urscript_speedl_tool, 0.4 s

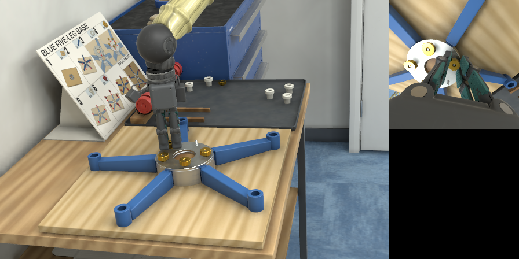R -115 566 1193, 1 100 0, -4 0 100, 22. Base. Camera 657, -4 42 91, 99 10 0

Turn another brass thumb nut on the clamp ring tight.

speedl(in_tool([0.000, 0.000, -0.001, 0.00, 0.00, 2.03]), a=5)
rq_move(255)
set_base([0.000, 0.000, 0.000])
